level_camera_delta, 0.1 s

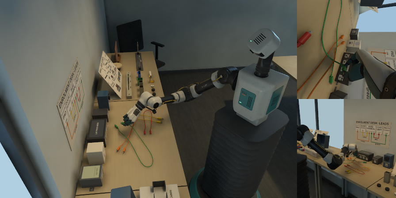R -168 964 1095, -70 69 15, -19 2 -98, 5, tips 15 33 124, 16 60 126, 7 45 63, -10 43 56, -22 41 51. Base. Camera 1048, -1 58 82, 100 1 0

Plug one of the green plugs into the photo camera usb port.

R502500498500497500495t501510497i501490497m500500500r500500500l501499501 B500500500
